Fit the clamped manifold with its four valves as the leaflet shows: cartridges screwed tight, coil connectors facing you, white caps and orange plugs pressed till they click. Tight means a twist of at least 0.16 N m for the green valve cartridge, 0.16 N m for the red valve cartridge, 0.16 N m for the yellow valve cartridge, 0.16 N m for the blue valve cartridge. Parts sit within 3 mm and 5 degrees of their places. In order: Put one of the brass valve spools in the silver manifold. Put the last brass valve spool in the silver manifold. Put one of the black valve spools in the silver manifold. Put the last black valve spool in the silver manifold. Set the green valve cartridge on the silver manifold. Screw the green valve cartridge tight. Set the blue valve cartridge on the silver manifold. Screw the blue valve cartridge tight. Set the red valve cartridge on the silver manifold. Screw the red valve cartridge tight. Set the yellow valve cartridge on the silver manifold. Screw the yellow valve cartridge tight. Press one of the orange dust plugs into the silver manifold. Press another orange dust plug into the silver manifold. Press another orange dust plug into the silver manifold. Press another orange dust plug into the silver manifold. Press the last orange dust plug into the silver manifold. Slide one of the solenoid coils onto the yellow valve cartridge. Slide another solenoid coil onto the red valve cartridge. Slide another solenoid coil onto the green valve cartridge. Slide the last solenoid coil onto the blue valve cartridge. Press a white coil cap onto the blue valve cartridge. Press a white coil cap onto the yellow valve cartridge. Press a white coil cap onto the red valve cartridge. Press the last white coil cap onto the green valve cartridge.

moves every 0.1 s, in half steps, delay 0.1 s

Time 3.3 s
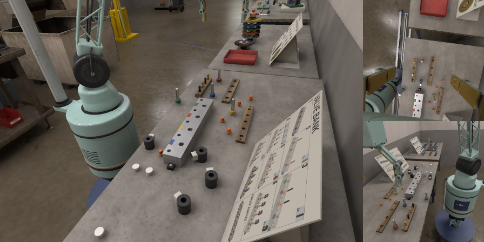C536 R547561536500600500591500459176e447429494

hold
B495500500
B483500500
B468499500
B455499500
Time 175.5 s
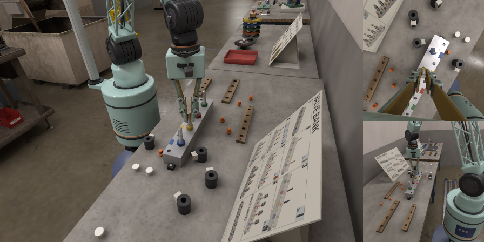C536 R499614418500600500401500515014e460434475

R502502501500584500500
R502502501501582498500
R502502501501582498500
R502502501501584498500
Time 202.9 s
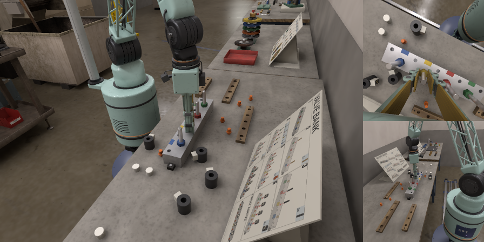C536 R499625418500600500511500599027e465438467

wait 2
R500500500500500500500
hold
R500500500500500500510
hold
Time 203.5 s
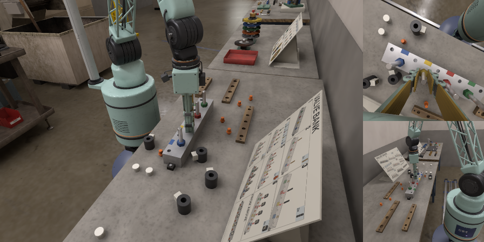C536 R499625418500600500510500600026e465438467

hold
hold
R500498500
R500478500
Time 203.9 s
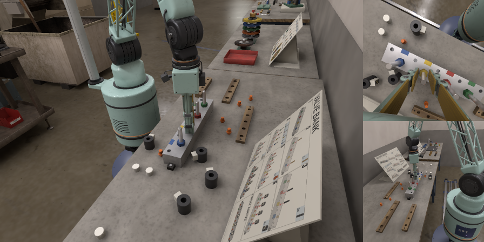C536 R499625418500600500510500600037e465438467

R500452500
R500418500
R504398501
R521400515
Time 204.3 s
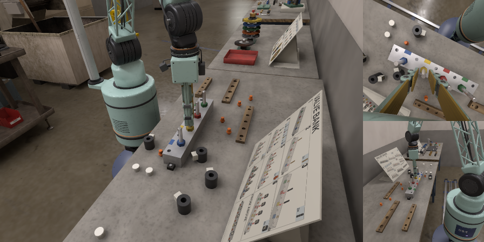C536 R499613418500600499510500600037e460434474

R546422533502496501500
R576460553501494503500
R595490565502492501500
R603522572502492501500
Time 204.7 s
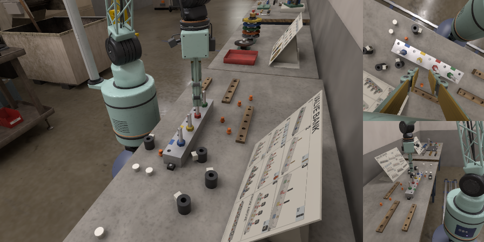C536 R510599426500600499507501600037e456429488

R599542571503490499500
R589566563503490497500
R572586550504492495500
R548594534504492495500
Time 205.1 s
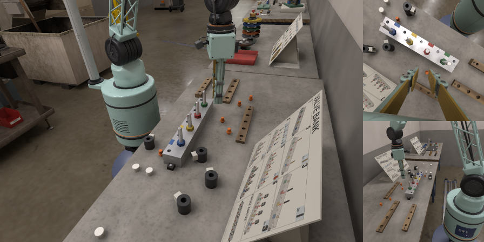C536 R530609439498600498501502600037e470432489

R527590521504494495500
R512572510504496495500
R505552504
R501526503
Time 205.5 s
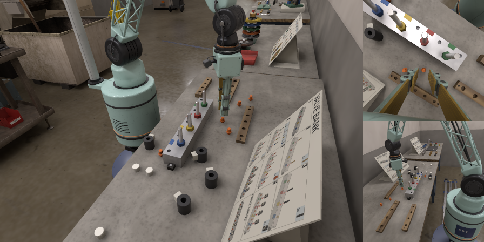C536 R535626443498600500497500600037e485440482

R499510502
hold
hold
R500518500
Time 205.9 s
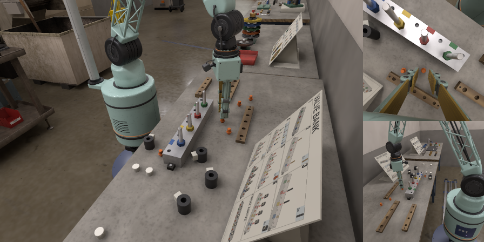C536 R535628443500600500497500600037e487442480

R498534499
R498538499
R498524499
R500512500
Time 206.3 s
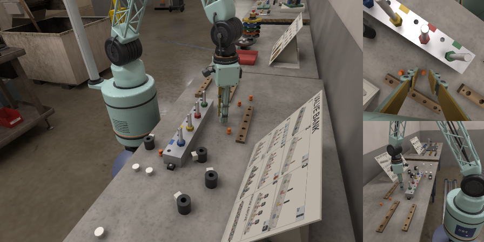C536 R535634443500600500497500600037e490445477

hold
hold
R500500500498498499463
R500500500
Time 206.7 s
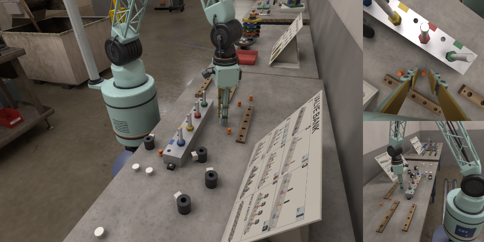C536 R535635443500600500497500600037e491445476

R500500500500500500500
hold
R500500500
hold
